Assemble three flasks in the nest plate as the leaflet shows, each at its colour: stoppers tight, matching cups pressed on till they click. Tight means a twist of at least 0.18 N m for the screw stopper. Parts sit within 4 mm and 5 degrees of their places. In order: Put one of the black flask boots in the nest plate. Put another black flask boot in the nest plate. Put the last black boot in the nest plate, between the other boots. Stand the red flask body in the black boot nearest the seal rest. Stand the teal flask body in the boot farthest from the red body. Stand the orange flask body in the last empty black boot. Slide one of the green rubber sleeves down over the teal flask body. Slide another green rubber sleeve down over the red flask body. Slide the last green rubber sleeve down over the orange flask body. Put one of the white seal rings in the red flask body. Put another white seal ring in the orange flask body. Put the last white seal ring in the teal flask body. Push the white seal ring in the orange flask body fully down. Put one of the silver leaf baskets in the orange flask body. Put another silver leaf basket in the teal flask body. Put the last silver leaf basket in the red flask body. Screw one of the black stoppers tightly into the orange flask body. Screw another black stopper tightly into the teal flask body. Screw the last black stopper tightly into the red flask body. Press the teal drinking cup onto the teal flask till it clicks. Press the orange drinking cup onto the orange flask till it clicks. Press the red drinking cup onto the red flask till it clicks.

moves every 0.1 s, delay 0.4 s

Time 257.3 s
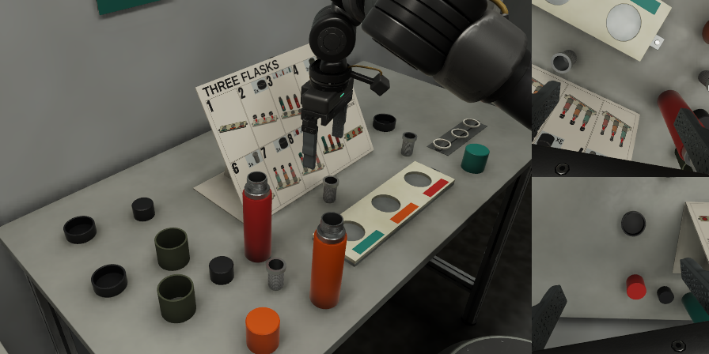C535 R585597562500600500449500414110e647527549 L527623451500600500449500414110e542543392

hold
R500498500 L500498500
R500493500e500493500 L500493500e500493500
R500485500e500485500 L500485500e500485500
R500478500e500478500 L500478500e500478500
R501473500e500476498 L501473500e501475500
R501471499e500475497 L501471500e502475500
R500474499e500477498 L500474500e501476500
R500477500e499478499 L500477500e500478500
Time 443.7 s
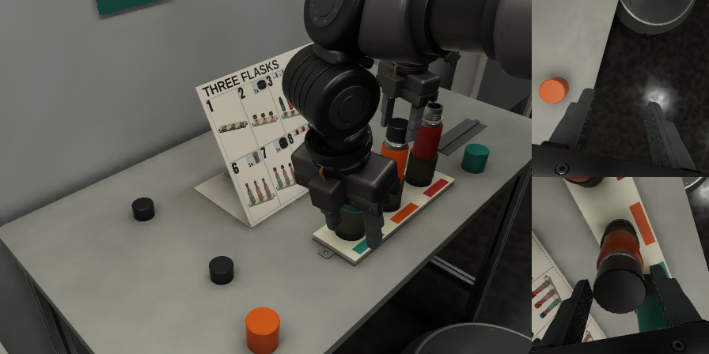C535 R564623467500600500553500415056e564531524 L528605375523596514574492434048e558522324

R500500500500453500500e502493497
R500500501501439500500
R500500501501436500500
R501500500500436500500
R500500500500436500500e502493499
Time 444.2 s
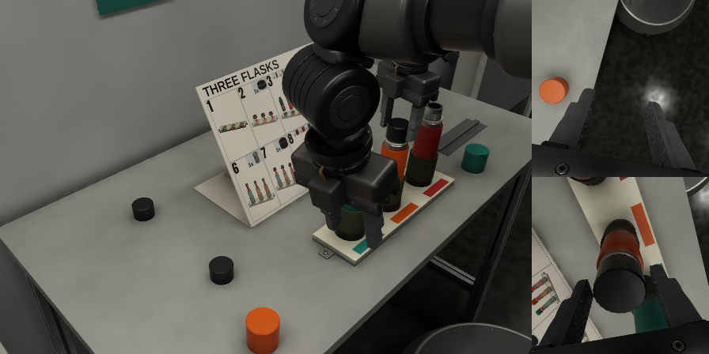C535 R564623467500600500569500428056e564530523 L528605375523596514574492434048e557522324

R500500501500436500500
R500500500500435501500
R501500500500435501500e502493498
R501500500500436500500
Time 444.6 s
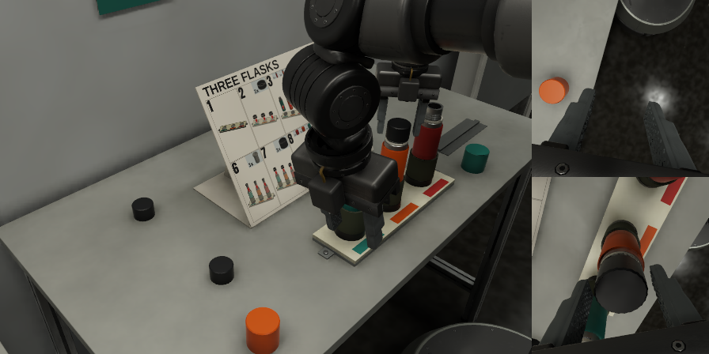C535 R564623467500600500600500508056e565528523 L528605375523596514574492434048e557522324

R500500500500436500500
R500500500500436500500
R500499500500435500500e503492497
R501499500500436500500
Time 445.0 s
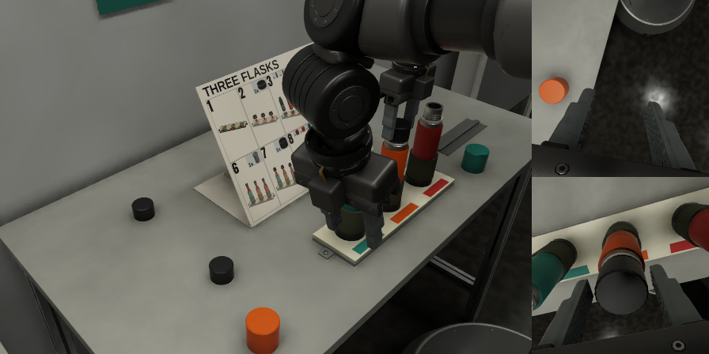C535 R564623467499600500557501582056e565525522 L528605375523596514574492434048e557522324

R500500500500436501500
R500500501500436501500e503494497
R500500501500436500500
R501500500500435500500
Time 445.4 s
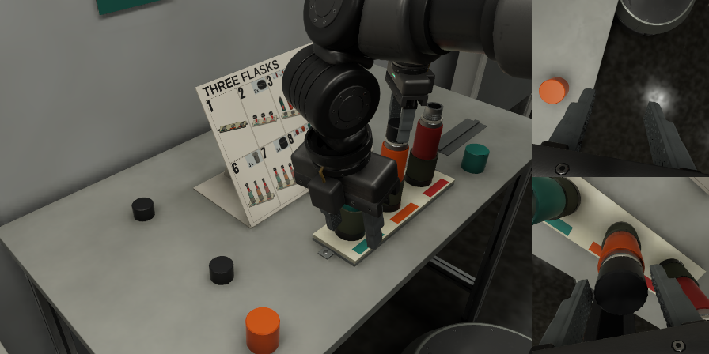C535 R564623467500600499462501592056e566523521 L528605375523596514574492434048e557522324

R500500500500436500500e502493496
R500500500500435500500
R500499500500437500500
R501500500500436500500
